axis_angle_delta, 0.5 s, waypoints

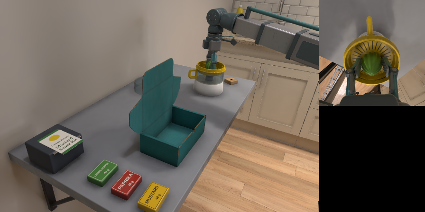R 682 -157 1005, 0 0 -100, 59 -81 0, 55. Base. Camera 333 935 1408, 43 -76 -49, -86 -51 2

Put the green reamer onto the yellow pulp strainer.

position: 0.0 0.0 0.0; rotation: -0.34 -0.94 -0.02 0.1; gripper: 6.9
base: 0.0 0.0 0.0
